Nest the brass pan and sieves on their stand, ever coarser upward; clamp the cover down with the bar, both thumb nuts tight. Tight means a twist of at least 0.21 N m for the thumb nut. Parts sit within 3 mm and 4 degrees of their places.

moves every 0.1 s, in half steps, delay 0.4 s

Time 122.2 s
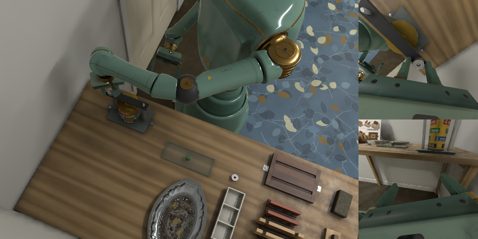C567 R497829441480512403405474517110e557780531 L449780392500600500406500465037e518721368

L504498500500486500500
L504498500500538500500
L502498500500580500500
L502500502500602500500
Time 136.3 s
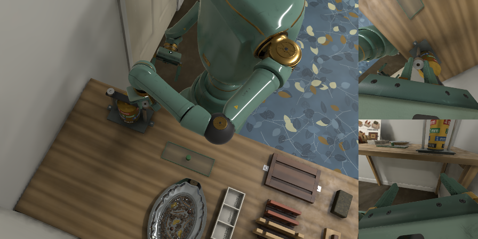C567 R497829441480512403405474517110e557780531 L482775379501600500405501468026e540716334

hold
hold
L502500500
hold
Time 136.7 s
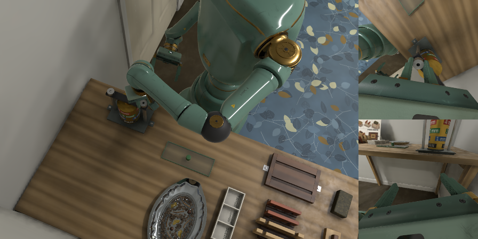C567 R497829441480512403405474517110e557780531 L481778380500600500405500468026e538718337

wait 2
L502502500500546500500
L502502500500592500500
L502502500500612500500
L502502500500614500500
L502504500500614500500
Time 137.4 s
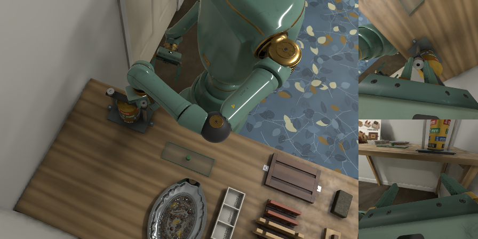C567 R497829441480512403405474517110e557780531 L481779380500600500405500468026e538718336

L502504500500614500500
L502504500500614500500
L502504500500614500500
L502504498500614502500
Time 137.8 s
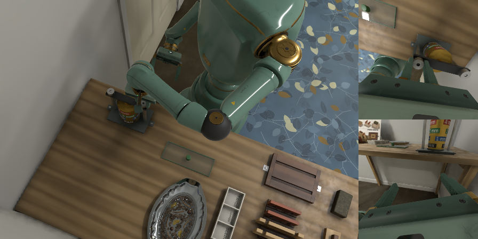C567 R497829441480512403405474517110e557780531 L481779380500600500408500540026e538714337

L502504498500614502500
L502504498500614500500
L502504498500614500500
L502504498500614500500
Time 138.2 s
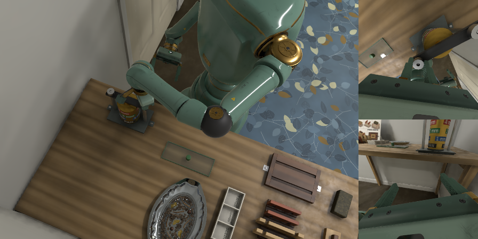C567 R497829441480512403405474517110e557780531 L481779380501600500468500595026e537709337

L502504498500614500500
L502504498500614500500
L502504498500614500500
L502504498500614500500
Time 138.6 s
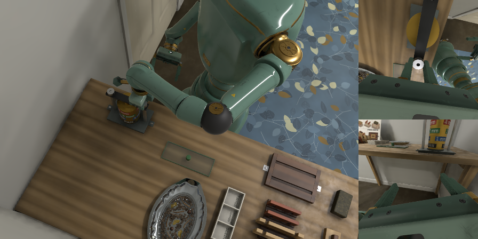C567 R497829441480512403405474517110e557780531 L481779380500600500549500587026e537705338

L502504498500614500500
L502504498500614500500
L502504498500614500500
L502504498500614500500
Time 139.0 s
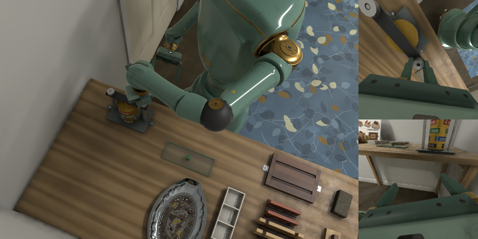C567 R497829441480512403405474517110e557780531 L481779380500600500598500522026e536702339

L502504498500614500500
L500504498500614500500
L500504498500606500500
L500504498500568500500
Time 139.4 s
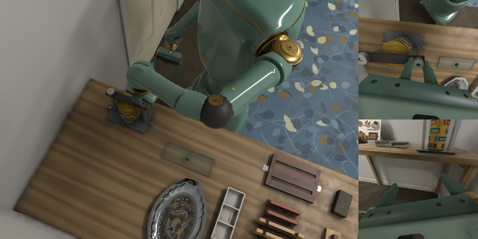C567 R497829441480512403405474517110e557780531 L481779380500600500582500443026e536699340

L500504498500526500500
hold
hold
L502500500
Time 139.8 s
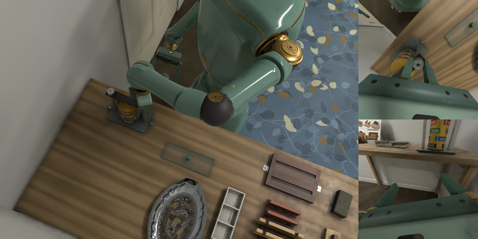C567 R498829441480512403405474517110e557780531 L481779380500600500515500401026e536697341

hold
hold
hold
hold
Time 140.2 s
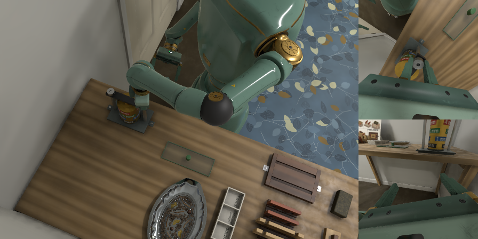C567 R498829441480512403405474517110e557780531 L481779380500600500503500400026e535697341

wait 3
L502500500500494500515
L502502500500456500511
L502502500500416500500
L502502500500398500500
L502500500500394500500
L502498502500392500500
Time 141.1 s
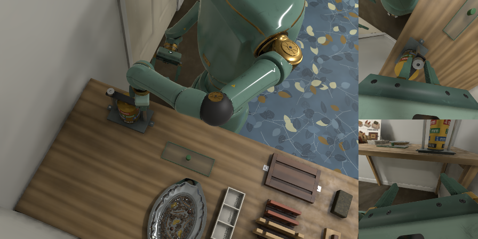C567 R497829441480512403405474517110e557780531 L481779380500600500505500400041e536697341

L502498502500392500500
L502500502500394502500
L502500500500394500500
L502498500500392500500
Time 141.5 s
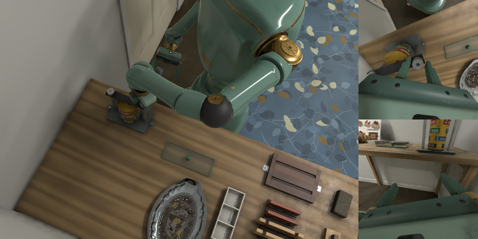C567 R497829441480512403405474517110e557780531 L481779380501600500567499426037e536699340

L502498502500392500500
L504500502500394500500
L502500502500394500500
L502500502500392500500
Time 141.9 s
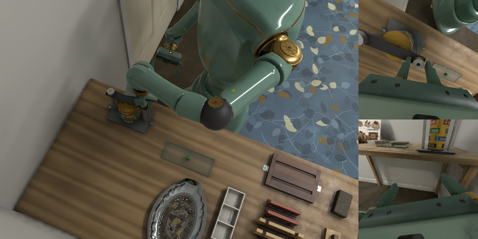C567 R497829441480512403405474517110e557780531 L481779380501600500600499495037e536701339

L502500500498394500500
L502498500498394500500
L502498502500392500500
L502500502500392500500
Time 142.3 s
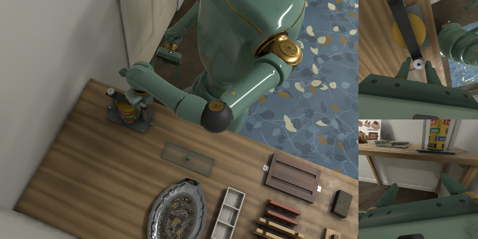C567 R497829441480512403405474517110e557780531 L481779380501600500574499567037e537704338

L502500500500394500500
L502500500500394500500
L502498502498394500500
L504500502498392500500
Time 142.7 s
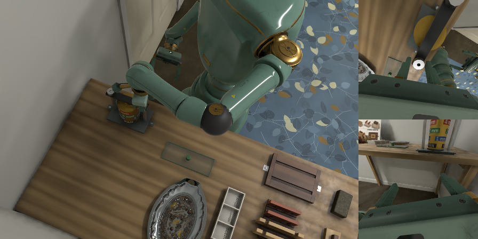C567 R497829441480512403405474517110e557780531 L481779380501600500504500600037e537707338

L502498502500392500500
L502500502500394500500
L502500502500394500500
L502500502500394500500
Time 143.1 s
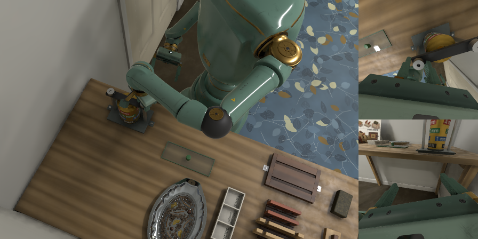C567 R497829441480512403405474517110e557780531 L480779380501600500432500574037e537710337

L502498500500396500500
L502500500500412500500
L502500502500438500488
L502500502500490500500
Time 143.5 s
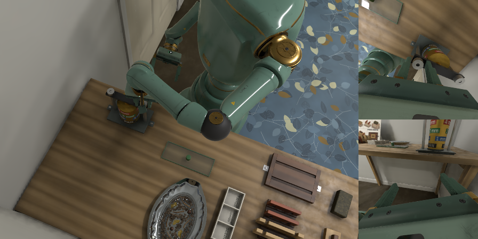C567 R497829441480512403405474517110e557780531 L481779380500600500400500504037e538715337

L502498502500538500500
L500498500500578500497
L502498500500600500500
L502498500500610502500
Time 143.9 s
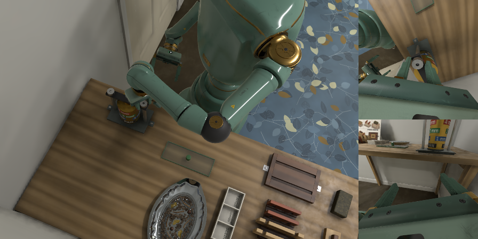C567 R497829441480512403405474517110e557780531 L480779380500600500417500444028e538719337

L502498500500612502500
L502498500498612502500
L502498500498610500500
L502498500500610500500
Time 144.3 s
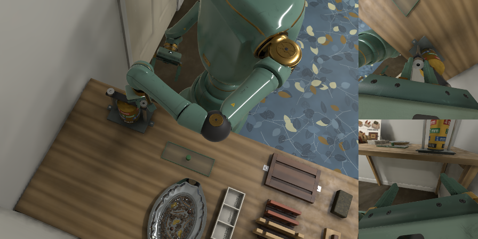C567 R497829441480512403405474517110e557780531 L481779380501600500401501487026e538716337

L502498500500610502500
L502498500500610502500
L502498500500610500500
L502498498500610500500
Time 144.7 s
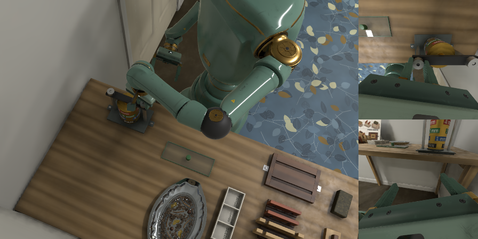C567 R497829441480512403405474517110e557780531 L481779380501600500423501564026e537711337

L502500498500610502500
L502500498500612502500
L502500498500610500500
L502500498498610500500
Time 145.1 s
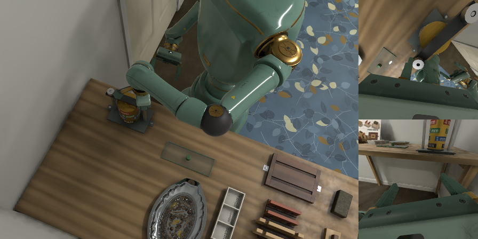C567 R497829441480512403405474517110e557780531 L480779380501600500493500600026e537707338

L502500498500610500500
L502500498500610500500
L502500498500610502500
L502500498500610502500
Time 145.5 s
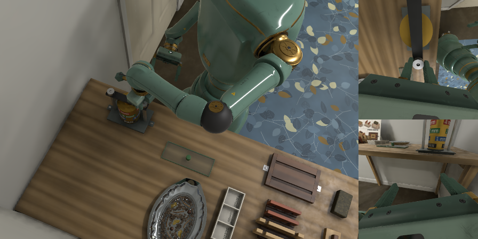C567 R497829441480512403405474517110e557780531 L480779380500600500568499573026e536704339

L502500496498610500500
L502500496498610500500
L502500498500610500500
L502500498500612502500
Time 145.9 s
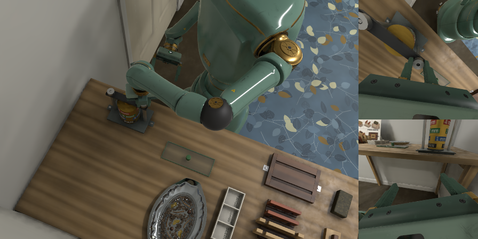C567 R497829441480512403405474517110e557780531 L481779380500600500600500501026e536701339

L500500498500612502500
L500500498498610500500
L500500498498602500500
L500500498500566500500
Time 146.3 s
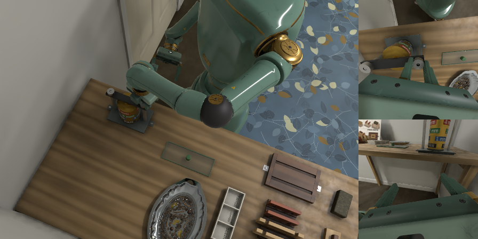C567 R497829441480512403405474517110e557780531 L481779380501600500570500428026e536698340

hold
hold
hold
L500500498498454502510
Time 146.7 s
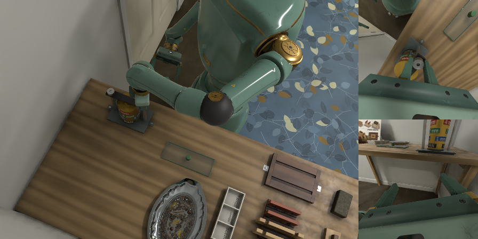C567 R497829441480512403405474517110e557780531 L481779380501600500498500400026e535697341

L500500498498408502500
L502500498500388500500
L504500502500388500500
L502498502500390500500
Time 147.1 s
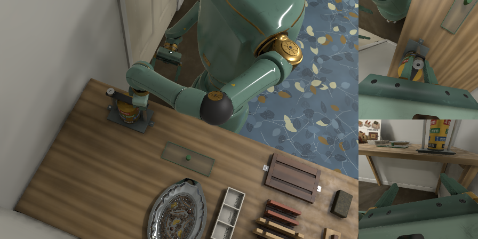C567 R497829441480512403405474517110e557780531 L481779380501600500486501401026e535696341

L502498502500390500500
L502500500500390500500
L502500502500390500500
L504500502500388500500
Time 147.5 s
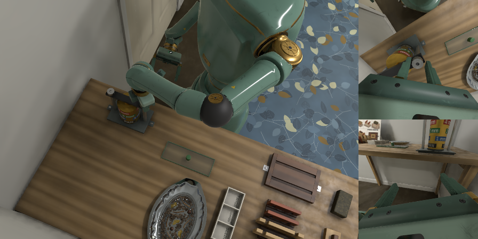C567 R497829441480512403405474517110e557780531 L481779380500600500556500417036e536698341

L502500502500388500500
L502500500500390502500
L502500500498390500500
L502498502500390500500
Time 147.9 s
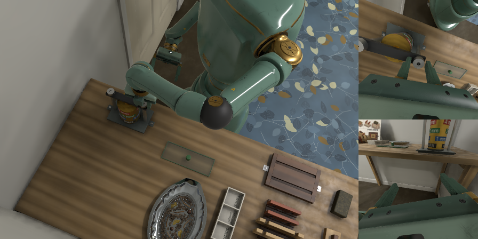C567 R497829441480512403405474517110e557780531 L480779380501600500599499483036e536700340

L502498504500390500500
L502500500500390500500
L502500500500388500500
L502500502500388500500
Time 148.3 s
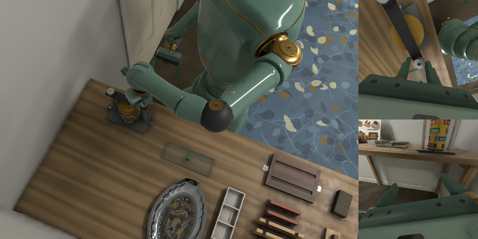C567 R497829441480512403405474517110e557780531 L480779380500600500580500561036e536703339

L504500502498390500500
L502500502498390500500
L502500500500390500500
L502498500500390500500
